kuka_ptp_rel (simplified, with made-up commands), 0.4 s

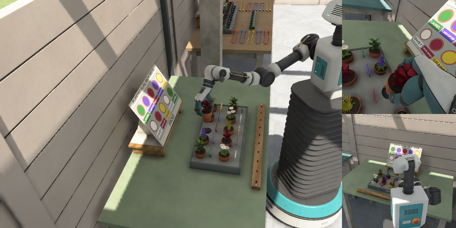R joints 67 -8 52 18 -81 0, 710 -62 129, -9 33 -94, 96 26 0, 52, tips 15 12 124, 24 78 125, 6 79 126, -10 43 56, -22 42 51. Torso joints 342. Base. Camera 1144 1205 1161, -14 -78 -61, -96 25 -9

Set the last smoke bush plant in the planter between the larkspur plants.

PTP_REL {A1 -1.60, A2 -0.42, A3 -4.75, A4 -0.03, A5 6.07, A6 -1.93}
GRIP(36.8)
